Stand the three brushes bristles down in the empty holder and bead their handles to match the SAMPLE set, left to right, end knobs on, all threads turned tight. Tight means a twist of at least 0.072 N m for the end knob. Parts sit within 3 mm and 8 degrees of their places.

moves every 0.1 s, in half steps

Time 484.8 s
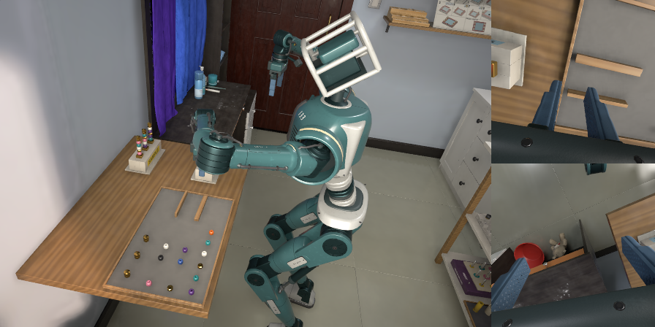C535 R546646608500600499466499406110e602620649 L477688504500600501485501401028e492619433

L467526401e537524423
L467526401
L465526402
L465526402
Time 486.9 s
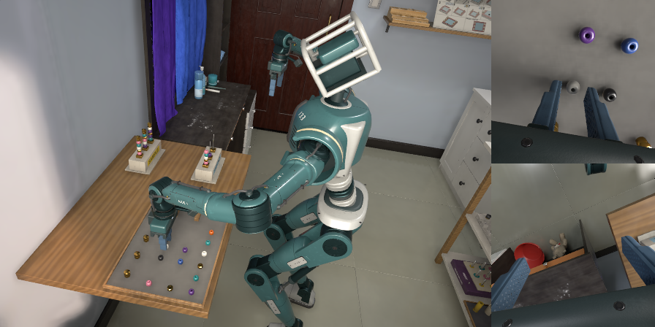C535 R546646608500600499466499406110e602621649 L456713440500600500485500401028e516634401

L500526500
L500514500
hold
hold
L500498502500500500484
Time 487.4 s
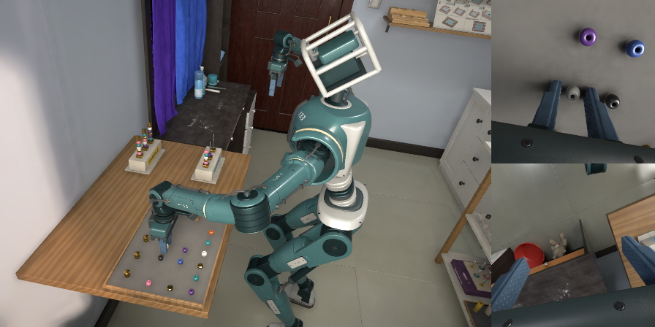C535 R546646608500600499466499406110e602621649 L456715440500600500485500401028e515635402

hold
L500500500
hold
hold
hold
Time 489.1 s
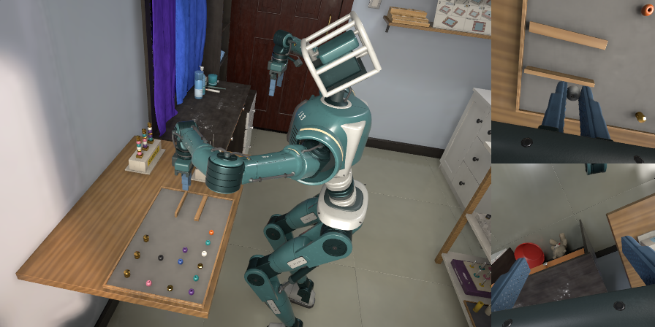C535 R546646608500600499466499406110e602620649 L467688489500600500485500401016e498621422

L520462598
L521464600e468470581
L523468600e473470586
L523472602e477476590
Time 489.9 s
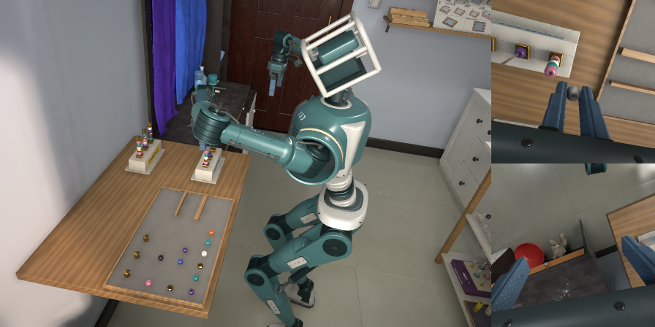C535 R546646608500600499466499406110e602621649 L476677534500600500485500401016e487612461

L519498590
L516502577
L511502555
L507500537
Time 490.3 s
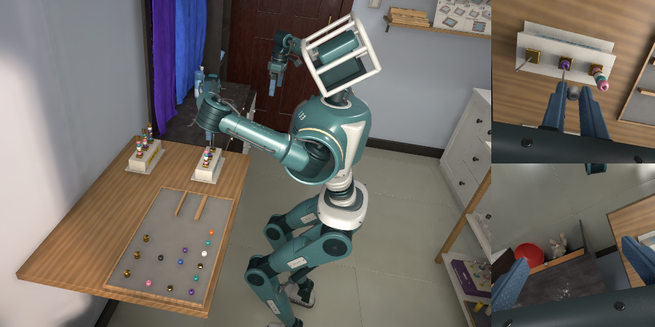C535 R546646608500600499466499406110e602621649 L480676551500600500485500401016e487613477

L504500518
hold
hold
L498500500
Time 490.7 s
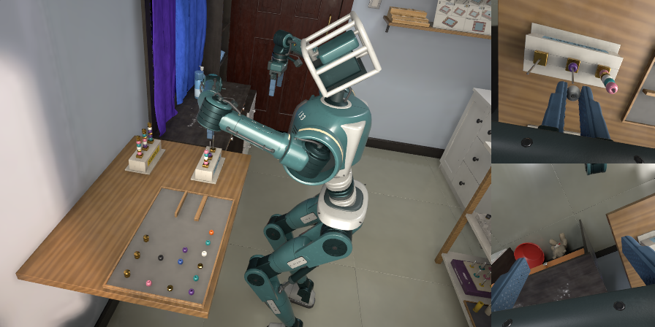C535 R546646608500600499466499406110e602621649 L481676553500600500485500401016e488613479

hold
L500502500
L500512500
L500524500
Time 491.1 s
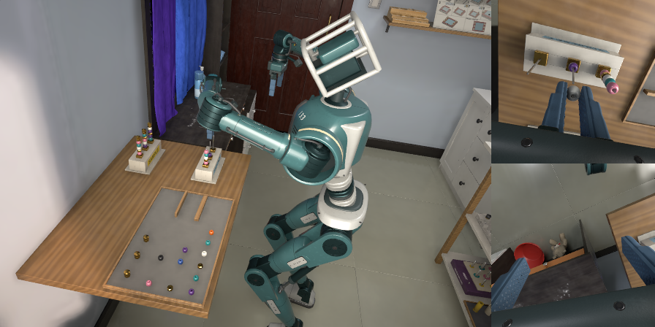C535 R546646608500600499466499406110e602621649 L480677553500600500485500401016e488614479

L500526500
L500522498
L500526500
L500534500e499508504
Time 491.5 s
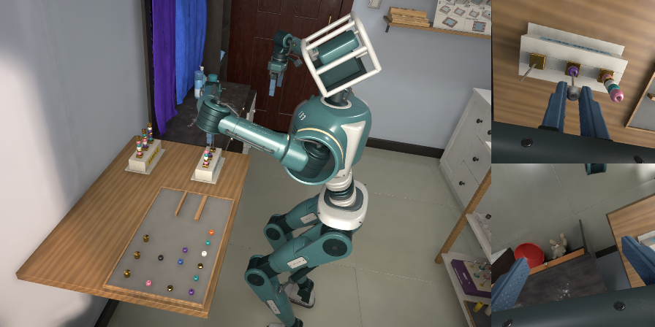C535 R546646608500600499466499406110e602621649 L480683553500600500485500401016e487617479

L500546500
L500554500
L500548500
L500534500
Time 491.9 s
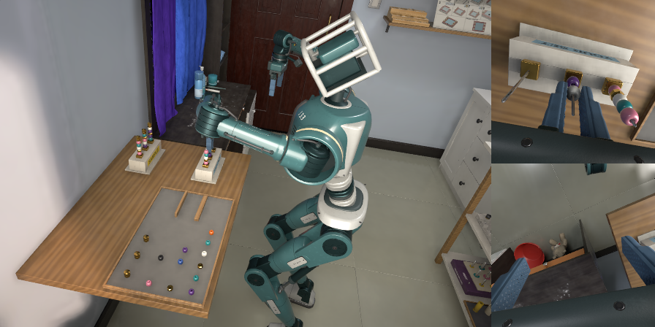C535 R546646608500600499466499406110e602621649 L480694553500600500485500401016e486621481

L500518500
hold
L500500500
hold
L500500500500500500512
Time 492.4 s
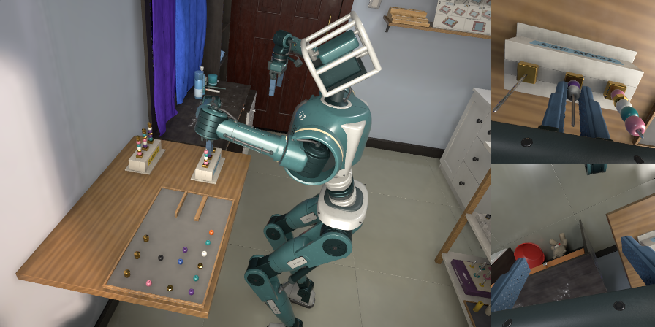C535 R546646608500600499466499406110e602621649 L480696553500600500485500401016e486622481

hold
hold
hold
hold
hold
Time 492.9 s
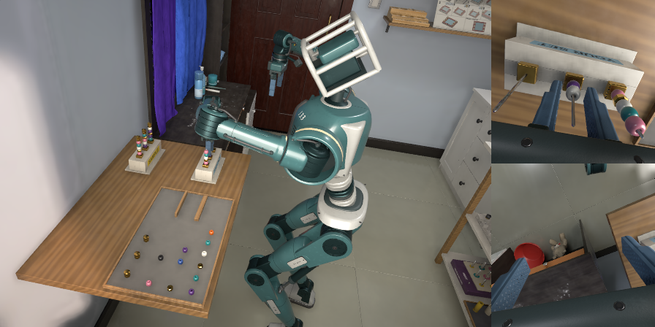C535 R546646608500600499466499406110e602621649 L480696553500600500485500401028e486622481

L514476498
L529452492
L537438473
L536440449498500500500e504456449
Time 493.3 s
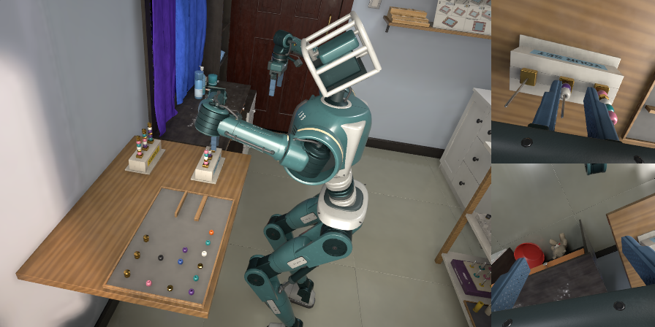C535 R546646608500600499466499406110e602621649 L487686549500600500485500401028e486617477

L519454425e503462427
L500474405e502478407
L485492397e503496397
L477506396e507506398
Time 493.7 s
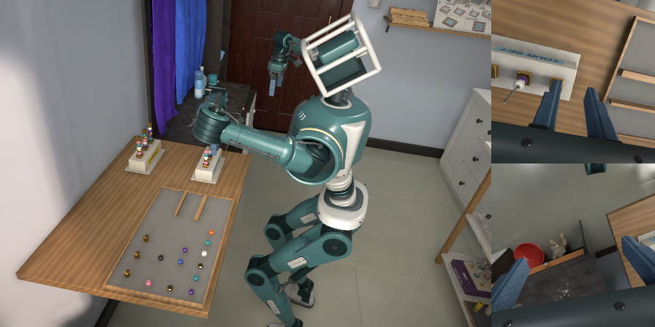C535 R546646608500600499466499406110e602621649 L486681529499600500485500401028e487612458

L473514397e514512400
L471518399e518518403
L471518401e524520406
L471520401e531522407
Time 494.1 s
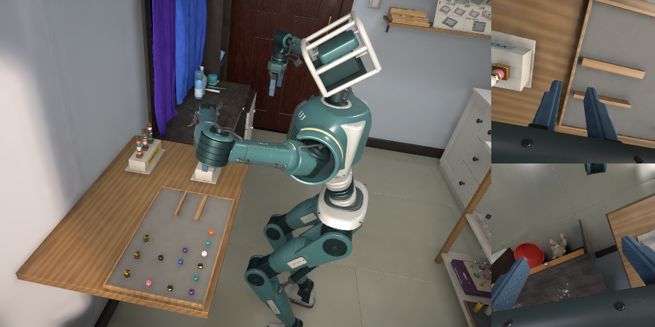C535 R546646608500600499466499406110e602621649 L480685507500600500485500401028e491616437

L471518401e536524415
L471518401e540526418
L471518401500500500500e545528424
L471518401e548524431
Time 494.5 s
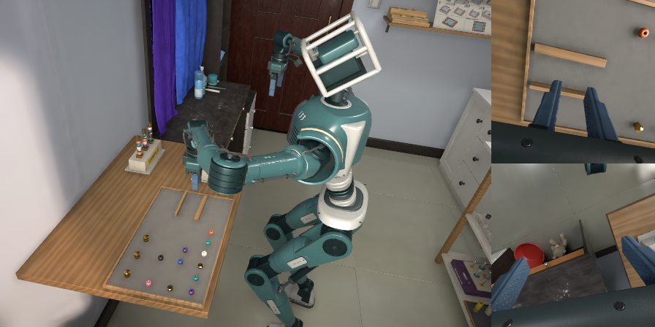C535 R546646608500600499466499406110e602621649 L474689485500600500485500401028e500621418

L469518401
L469518401
L471520401
L471520401
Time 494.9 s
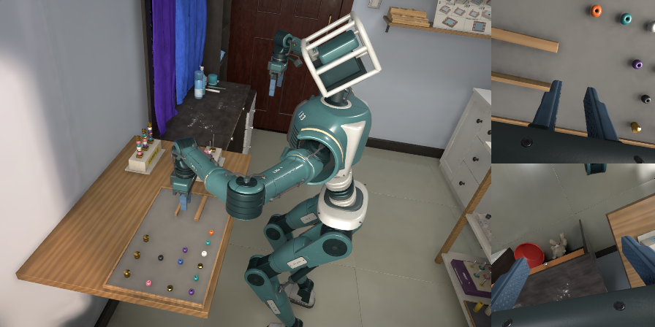C535 R546646608500600499466499406110e602621649 L468693463500600500485500401028e512628405

L469518401
L469518401500500500500
L472518403
L472518403
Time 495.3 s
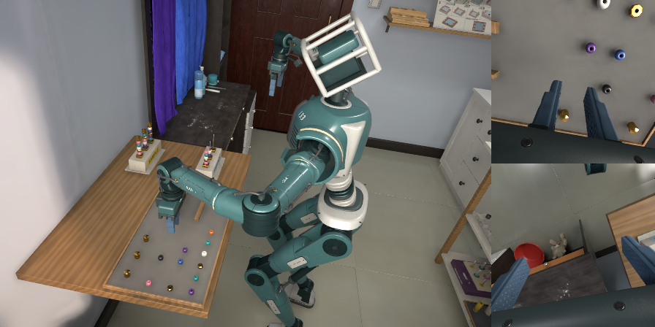C535 R546646608500600499466499406110e602621649 L461697441500600500485500401028e521633398

L469520401
L469522401
L470526405
L472530409
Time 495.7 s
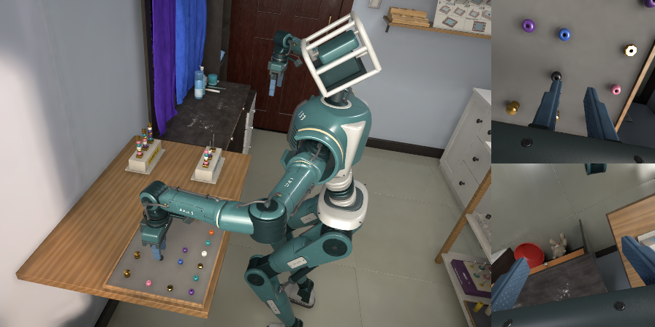C535 R546646608500600499466499406110e602621649 L455702420500600500485500401028e525635396

L476530420
L480528436
L486522453
L490516469
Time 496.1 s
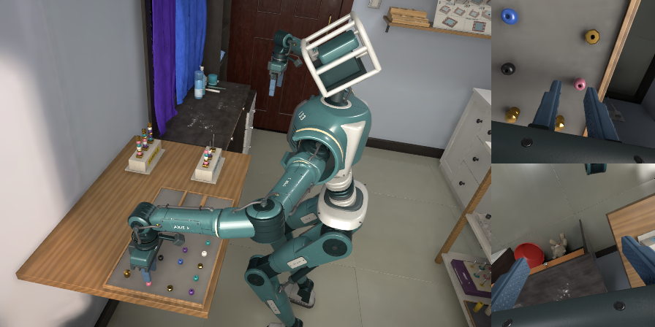C535 R546646608500600499466499406110e602621649 L452708407500600500484500401028e524636396

L494508485
hold
L500500500
hold
L500502500
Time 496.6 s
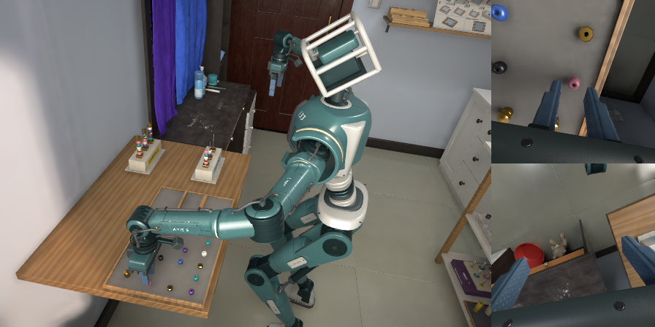C535 R546646608500600499466499406110e602621649 L451708406500600500485500401028e524636397

L500516500
L500528500
L500530500
L500526500
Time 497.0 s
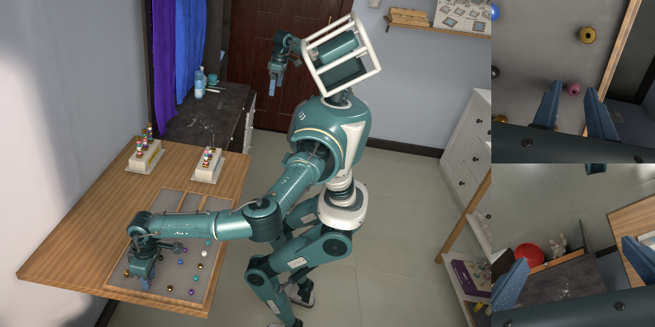C535 R546646608500600499466499406110e602621649 L451714406500600499485499401028e522636397

L502516500
hold
hold
L500498500500500500484
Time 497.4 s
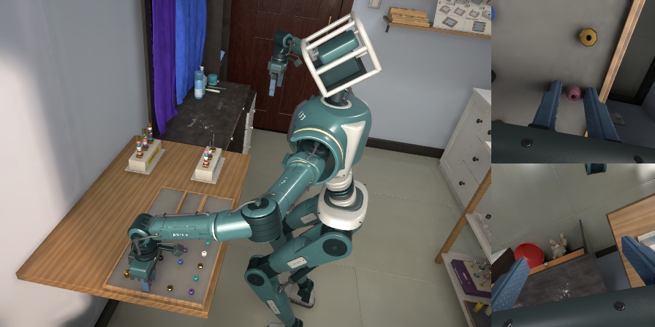C535 R546646608500600499466499406110e602621649 L451715405500600499485499401028e522637397

hold
hold
hold
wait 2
L501474510
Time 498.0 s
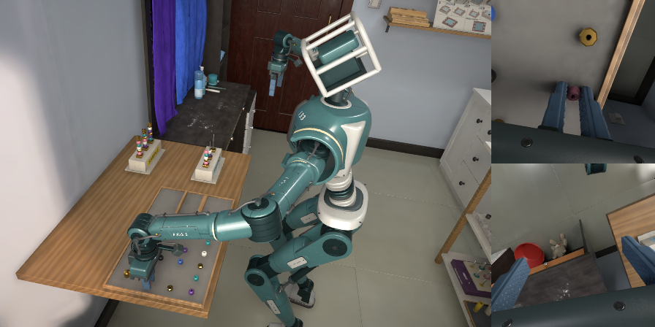C535 R546646608500600499466499406110e602621649 L451715405500600499485499401016e522637397

L505450524
L511450553
L517462585
L520468598
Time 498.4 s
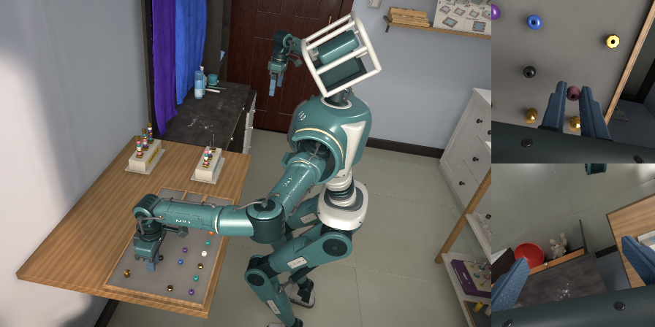C535 R546646608500600499466499406110e602621649 L453705417500600499485499401016e524636396

L523470600
L521470602
L521472602
L523472600e469482522
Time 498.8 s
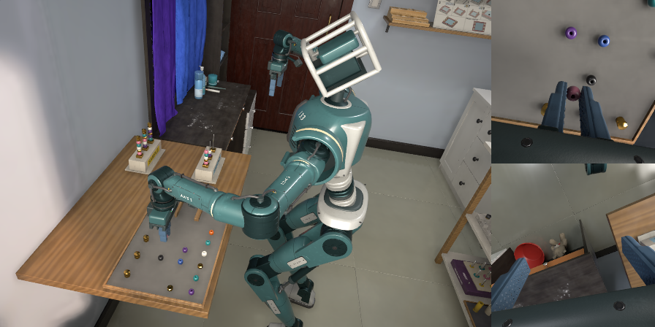C535 R546646608500600499466499406110e602621649 L458699439500600499485499401016e520635399

L521470600e465478525
L521470602e456478534
L521472600
L521470600
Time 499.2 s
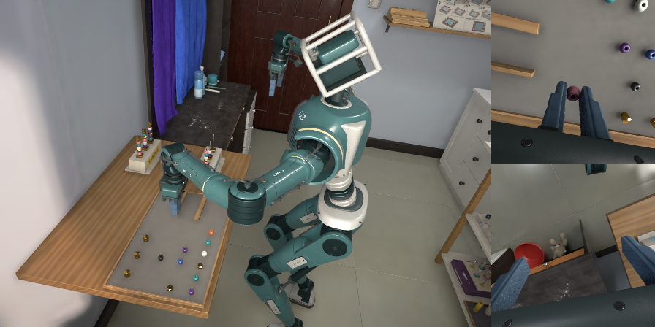C535 R546646608500600499466499406110e602621649 L462692461500600499485499401016e511630405

L521470600
L521470602
L521472600e451470563
L521472600500500500500
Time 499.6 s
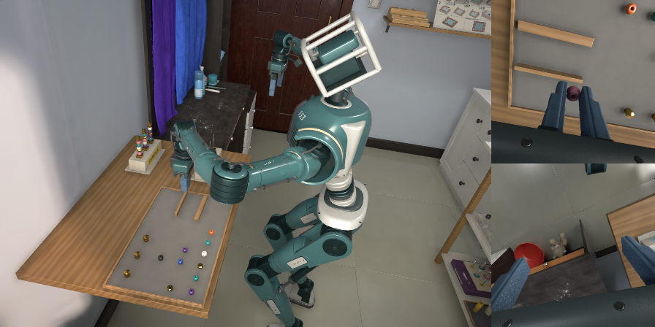C535 R546646608500600499466499406110e602620649 L467686484500600500485500401016e500625417

L521470600
L521474600
L521476602e464474583
L521478602e469474589
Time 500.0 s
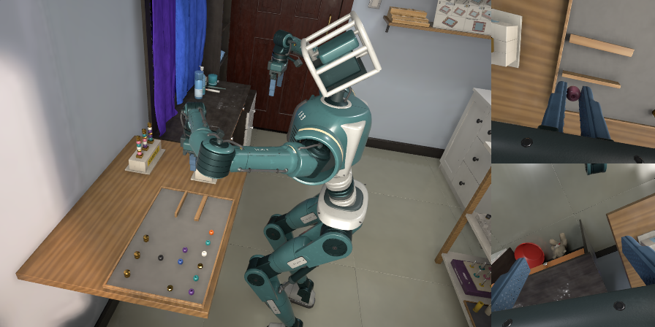C535 R546646608500600499466499406110e602620649 L471680506500600499485499401016e491619434

L521480602e473482592
L521486604e479484593
L521490604
L521494604
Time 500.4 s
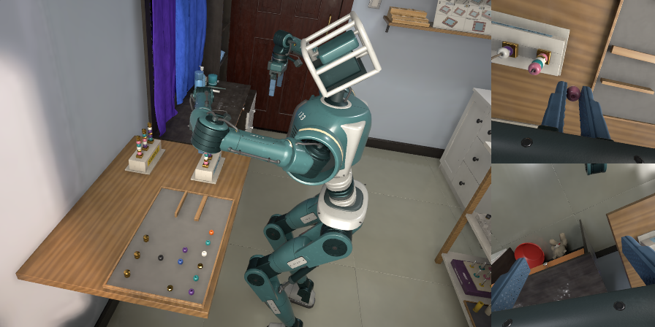C535 R546646608500600499466499406110e602621649 L476676529500600500485500401016e486615455

L521498602
L517500589
L515500575e507496570
L511502555
